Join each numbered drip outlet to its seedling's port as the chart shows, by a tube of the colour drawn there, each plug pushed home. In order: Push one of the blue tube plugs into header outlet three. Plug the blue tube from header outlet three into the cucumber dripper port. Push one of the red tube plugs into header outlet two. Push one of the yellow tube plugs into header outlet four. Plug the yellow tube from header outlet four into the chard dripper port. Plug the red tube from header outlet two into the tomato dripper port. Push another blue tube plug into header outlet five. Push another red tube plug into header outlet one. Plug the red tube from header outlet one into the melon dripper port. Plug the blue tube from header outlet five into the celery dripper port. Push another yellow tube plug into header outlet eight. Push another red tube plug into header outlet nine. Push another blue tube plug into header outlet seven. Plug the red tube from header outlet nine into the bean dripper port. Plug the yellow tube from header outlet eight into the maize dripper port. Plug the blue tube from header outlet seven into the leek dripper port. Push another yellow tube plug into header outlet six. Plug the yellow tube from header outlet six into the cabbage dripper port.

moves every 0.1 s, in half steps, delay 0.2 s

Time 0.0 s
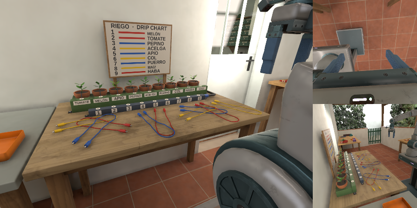C521 R573510341500600501593500538110e544436260

hold
B500500498
B502500491
B503500482
B505500472
B506500463
R502500499 B508500455
B510500447
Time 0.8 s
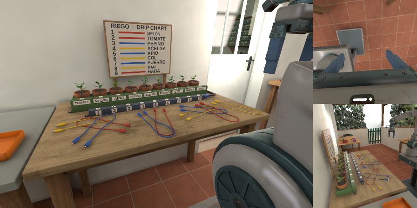C521 R576510341500600501594500534110e543436261

B511499441
B512499434
B513499429
B514499424
R500500500 B514499420
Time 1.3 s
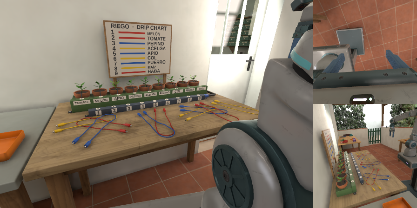C521 R589510336500600501599500515110e541436264

B515499417
B515499415
B516499413
B516498412
B516498413
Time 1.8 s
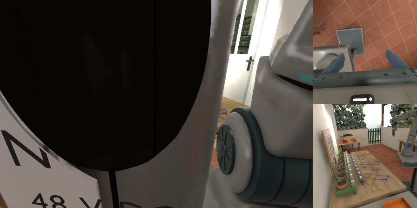C521 R608510324500600501599500483110e539436271

B515499416
B514499420
B514499423
B513499427
B512499433
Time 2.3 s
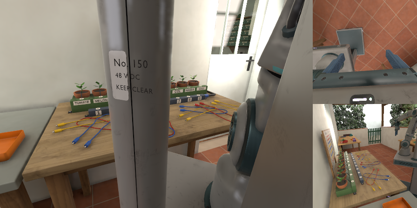C521 R621510307500600501589500455110e539436278

B511499440
B510499447
B508499455
B507499462
R500500500 B505499471
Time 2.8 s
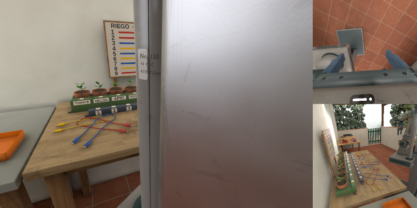C521 R626510294500600500578500437110e540436281

B504499480
B502499489
B501499498
B502499507
B504499517
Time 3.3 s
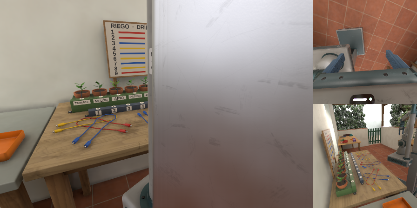C521 R628510288501600500571500430110e541436283

R501500502 B507500528
B509500538
R499500503 B511500547
B513500554
R501500502 B515500562
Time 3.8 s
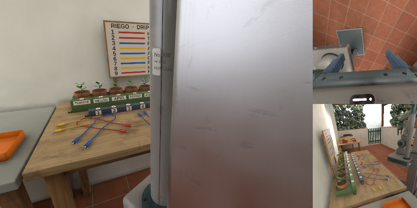C521 R630510297501600500577500436110e545436286

B517501569
R501500502 B519501577
B520501582
B521501586
B522502589
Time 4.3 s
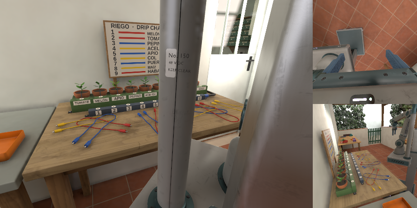C521 R632510321500600501588500452110e550436292

B522502591
B522502592
B522502590
B522502588
B521502585
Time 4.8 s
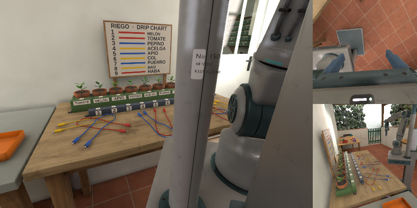C521 R624510359500600501599500484110e557436306

B520502582
B519502576
B517502569
B516501562
B514501554
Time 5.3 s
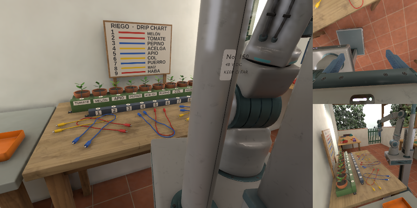C521 R608510388500600501599500512110e558436318

B512501546
B509501537
R501500497 B507501527
B505501517
R502500499 B502501507
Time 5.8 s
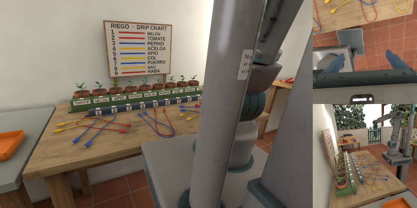C521 R595510402500600501596500528110e558436324

hold
hold
hold
hold
R484506498495500498492 B500500500
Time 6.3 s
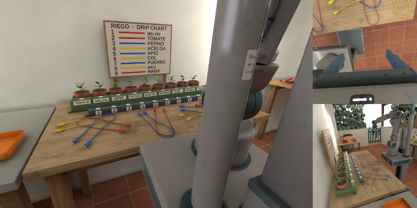C521 R593510404500600501595500531110e558436325

R463516493488500496484
R427530491481502495500
R400540489475504493493
R379548484473504492500
R372552483473504492492
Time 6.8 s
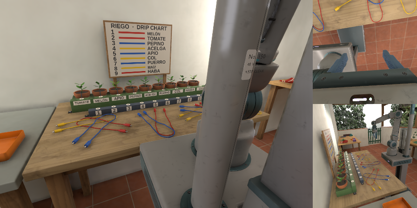C521 R583515403503600491595500530087e556435327

R370552482473506492500
R370552482474506493492
R368552484474506495500
R368554484477508496492
R368554482479510496500
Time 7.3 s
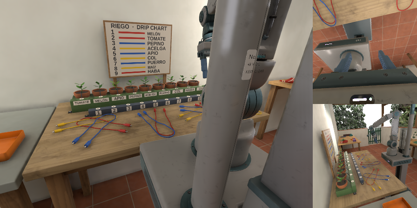C521 R553527399509595469596499527071e551434337

R368554482480510497493
R367552485480510499500
R367552485482510499492
R366554483482512499500
R367554485485512500492
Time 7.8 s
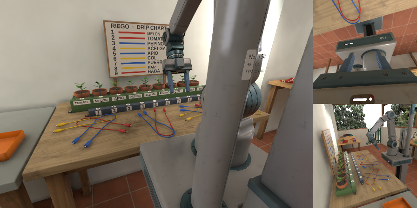C521 R515542394510585449598499519048e533436363

R367554487487514501500
R367554485487514501492e415546556
R366554483487516501500
R367556485490516502492
R369556486491516504500
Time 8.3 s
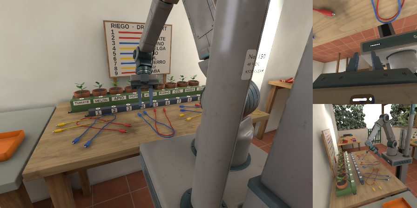C521 R481556389506577437600499508032e512448380

R374556486493516503500
R394554489494518502500
R421548491494518502500
R456532498497516503500
R480518504499512503500
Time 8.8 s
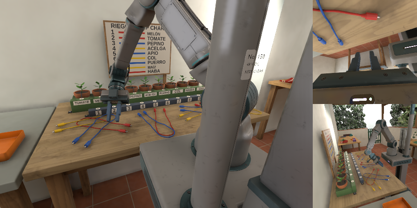C521 R451570384497572430600499495024e495462389

hold
hold
hold
R500500500
R497500499
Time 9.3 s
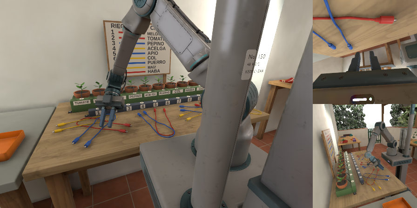C521 R447574384492571430599500488024e494464390

R485504489
R469510478
R458516470
R452520468
R452522468
R455522469
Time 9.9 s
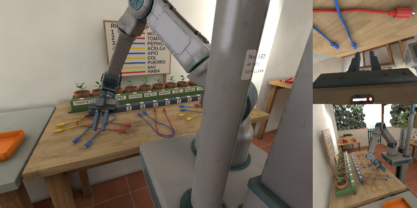C521 R439577379492571430599500488024e489467389

R469520478
R485518489
R495514498
R499508498
hold
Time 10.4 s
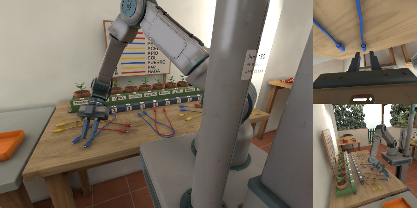C521 R432582374492571430599500488024e484471388

hold
hold
R500502500
R500504500
R499508498
R499510498
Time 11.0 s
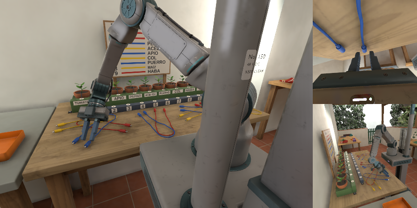C521 R432582374492571430599500488024e484472388

R499512498
R500510500
R500510500
R500510500
R500510500
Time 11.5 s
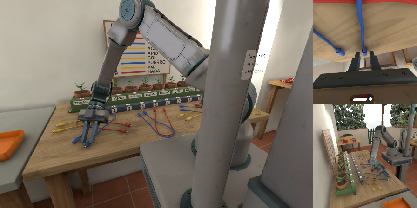C521 R431585373492571430599500488024e483473389

R500510500
R500512500
R500500500
hold
hold
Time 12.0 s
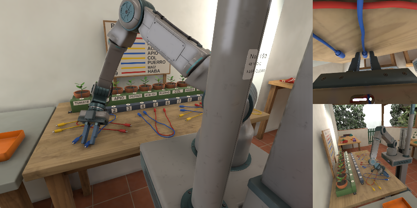C521 R431586373491570430599500488024e483474390

hold
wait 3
R500500500500500500476
hold
hold
hold
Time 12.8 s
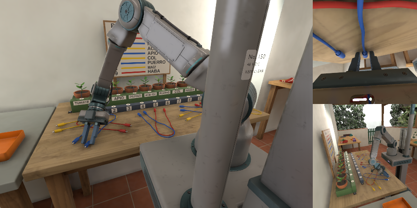C521 R431586373491571430599500488020e483474390

R500498500
R501488502502498499500
R503474507506496498500
R510458530516490498500
R516448556532482498500
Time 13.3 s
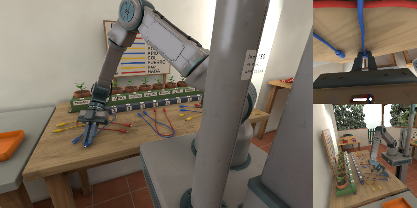C521 R431585374492571430599500489013e483472388

R526450585543474500500
R531460602550470501500
R536470615553468502500
R537474617554468506500
R537476617553468509500
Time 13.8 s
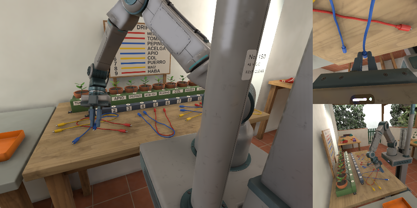C521 R437573393503590457600501508012e489461379

R535476618553468513500
R535476618552468516500
R537476617551468518500
R537476617549470521500
R537476617548470524500
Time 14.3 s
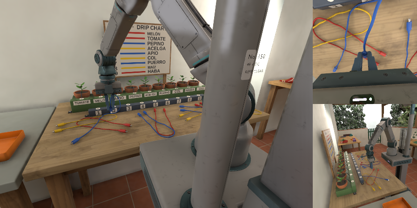C521 R445568420500600498594501534012e496454375

R536480615547468526500
R534484609546468529500
R527494588542470530500
R520502565538472530500
R513508538530476527500
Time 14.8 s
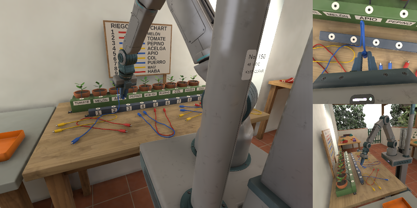C521 R454562449474590536581500558012e509448379

R505508517522482523500e552514554
R500506504512490514500
R497502499505496507500
hold
R502502499
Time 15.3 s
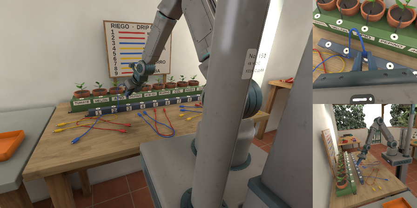C521 R457563459450571549569500572012e523450393

hold
R502510506
R501524513
R501538513
R500546506
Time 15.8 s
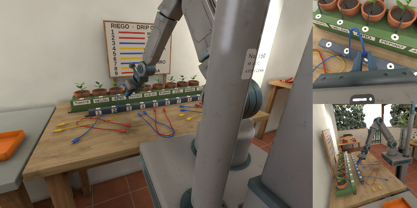C521 R457565460449571549569500572013e523452395

R500540500
R500528500
R500520500
R500518500
R498522501
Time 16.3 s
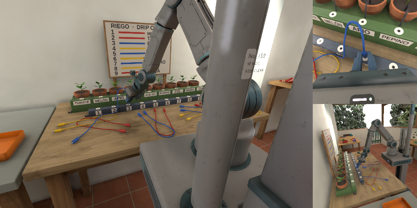C521 R457573461449571549569500572013e520457400

R497524503
R497524503
R497518503
hold
hold
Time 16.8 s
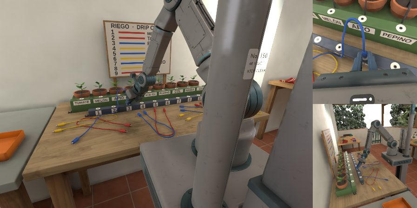C521 R457576461449570550569500572013e519459402

R500506500
R502496499
R502494499
hold
hold
R502498499
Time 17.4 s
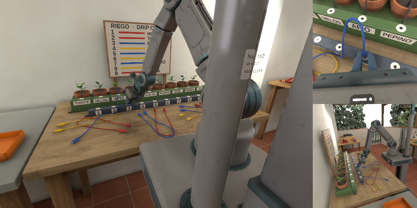C521 R457576461449571549569500572012e519458401

hold
hold
hold
R500500500
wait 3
R500500500500500500512
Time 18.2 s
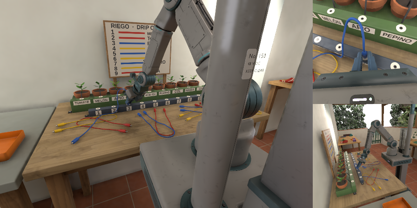C521 R457576461449571549569500572012e519458401

hold
hold
R502500499
R503496497
R508484493
R511468485499502498500
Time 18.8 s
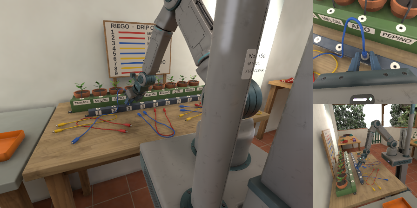C521 R457576461449571549569500572024e519458401

R515450468493506492500
R515444451486512486500
R505454444482518483500
R495468444477520481500
R488474444475520482500
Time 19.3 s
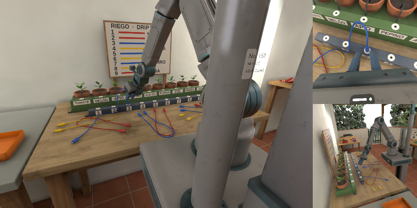C521 R460565453457577547573500568024e521450390

R483478438472524479500
R471486423463530474500e437502430
R456494412456534472500e441514455
R458500411452538472500
R456500408449538475500
